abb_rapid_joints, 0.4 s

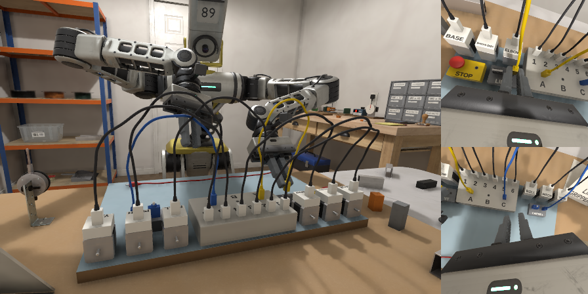R joints 108 35 -102 113 -109 76 54, 495 -104 180, 54 0 -84, 39 -89 24, 18. L joints 91 33 -109 112 -148 74 100, 536 114 86, 76 5 -65, 8 -100 1, 11. Torso joints 311. Base. Camera 1002 -168 285, -94 25 -22, 25 97 3
T_ROB_R: MoveAbsJ [108.1,35.2,-102.2,113.3,-109.5,76.1,54.4], vmax, fine, tool0;
T_ROB_R: g_MoveTo 17.7;
T_ROB_L: MoveAbsJ [91.0,33.2,-109.1,112.1,-148.5,74.1,100.2], vmax, fine, tool0;
T_ROB_L: g_MoveTo 10.7;
Set_torso [311.3];
Set_base [0.0,0.0,0.0];

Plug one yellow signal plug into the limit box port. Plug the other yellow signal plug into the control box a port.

T_ROB_R: MoveAbsJ [108.1,35.2,-102.2,113.3,-109.5,76.0,54.5], vmax, fine, tool0;
T_ROB_L: MoveAbsJ [90.7,33.1,-109.2,111.9,-148.8,74.1,100.4], vmax, fine, tool0;
T_ROB_L: g_MoveTo 0.0;
